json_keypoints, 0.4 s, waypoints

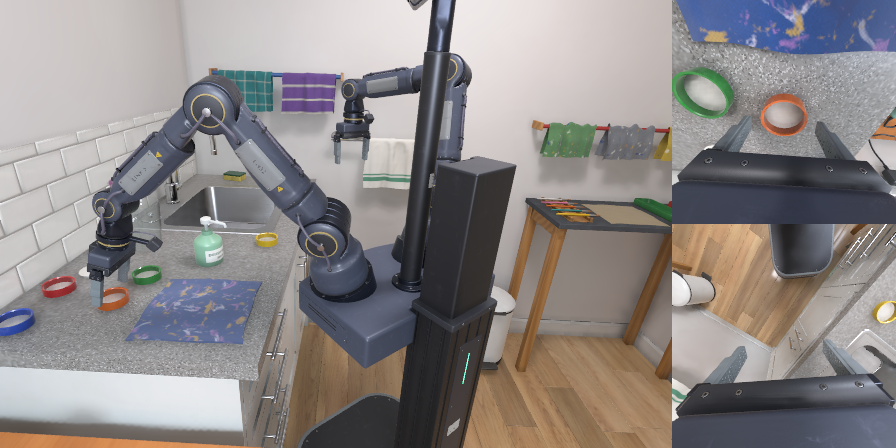R 428 -169 1155, 0 0 -100, 0 100 0, 110. L 347 612 952, 16 20 -97, -78 63 0, 92. Base. Camera -564 657 1451, 73 -56 -39, -60 -80 3
{"right": {"points": [427.8, -169.1, 1274.7, 427.6, -234.3, 1154.9, 427.6, -104.3, 1154.6]}, "left": {"points": [327.5, 587.7, 1067.9, 303.4, 646.7, 951.8, 390.5, 576.3, 952.0]}, "base": [0.0, 0.0, 0.000]}

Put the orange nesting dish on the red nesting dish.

{"right": {"points": [427.6, -169.1, 1274.7, 427.5, -234.2, 1154.8, 427.5, -104.2, 1154.7]}, "left": {"points": [328.6, 587.9, 1045.9, 306.2, 645.7, 929.8, 390.2, 577.8, 930.0]}, "base": [-0.1, 0.3, 0.000]}
